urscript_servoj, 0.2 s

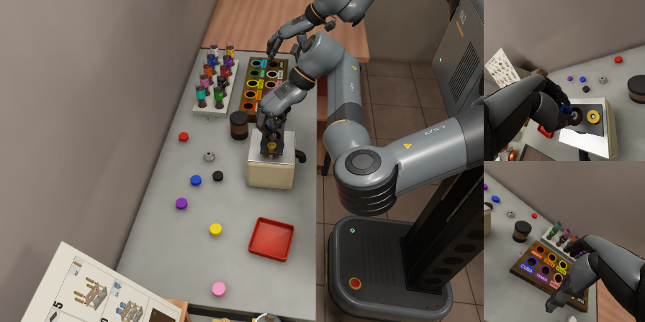R joints 45 100 -68 140 38 -51 79, 490 -261 996, 1 0 -100, 100 -1 1, 96, tips 17 -13 122, 29 106 123, 6 107 125, -18 107 121. L joints 64 42 -74 122 41 -110 122, 511 51 997, 1 0 -100, -80 -60 0, 16, tips 16 -29 123, 25 -61 124, 6 -62 124, -14 -42 56. Torso joints 703. Base. Camera 472 717 1642, 12 -64 -76, -99 -16 -2
servoj([0.7893, 1.7369, -1.1871, 2.4505, 0.6613, -0.8844, 1.3749]) # right
rq_move(0) # right
set_thumb([0.017, -0.013, 0.122]) # right
set_index([0.029, 0.106, 0.123]) # right
set_middle([0.006, 0.107, 0.125]) # right
set_ring([-0.018, 0.107, 0.121]) # right
servoj([1.1246, 0.7381, -1.2957, 2.1209, 0.7147, -1.9147, 2.1359]) # left
rq_move(212) # left
set_thumb([0.016, -0.029, 0.123]) # left
set_index([0.025, -0.061, 0.124]) # left
set_middle([0.006, -0.062, 0.124]) # left
set_ring([-0.014, -0.042, 0.056]) # left
set_torso([0.703])
set_base([0.000, 0.000, 0.0000])

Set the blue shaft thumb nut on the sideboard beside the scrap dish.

servoj([0.7913, 1.7361, -1.1861, 2.4532, 0.6636, -0.8891, 1.3750]) # right
servoj([1.1195, 0.8434, -1.2789, 2.2012, 0.7095, -1.8347, 2.0118]) # left
rq_move(252) # left
set_thumb([0.019, -0.047, 0.118]) # left
set_index([0.024, -0.053, 0.122]) # left
set_middle([0.006, -0.055, 0.122]) # left
set_ring([-0.013, -0.042, 0.056]) # left
set_base([0.000, 0.000, -0.0003])
